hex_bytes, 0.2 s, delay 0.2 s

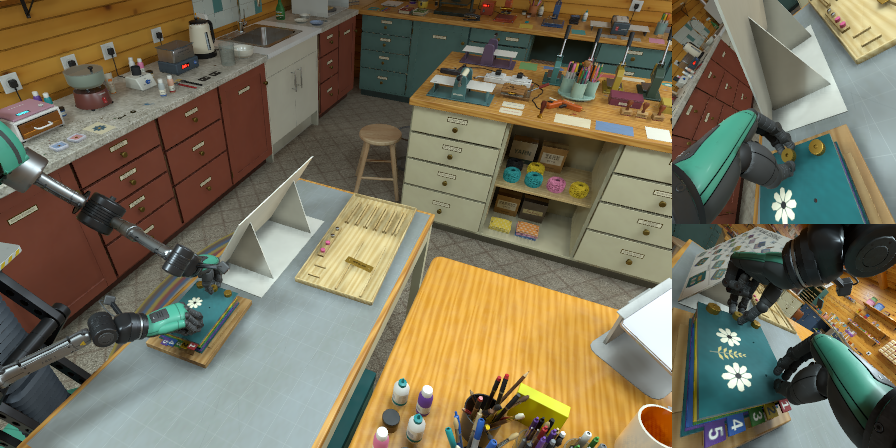R -358 895 712, 36 91 22, 75 -42 50, 2, tips 15 39 124, 23 56 126, 6 56 126, -10 40 66, -21 39 60. L -338 897 864, 0 100 1, -14 1 -99, 13, tips 13 -30 124, 25 -57 126, 7 -59 125, -10 -43 56, -22 -42 51. Base. Camera 977, 1 61 79, 100 -1 0

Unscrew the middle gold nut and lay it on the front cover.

800800800800800800D4A8008008008008008008008008008008008008008008007FC7FE7F58007ED82FFFF7E685E81E8137B381F8017D7813800800800800800800800800800
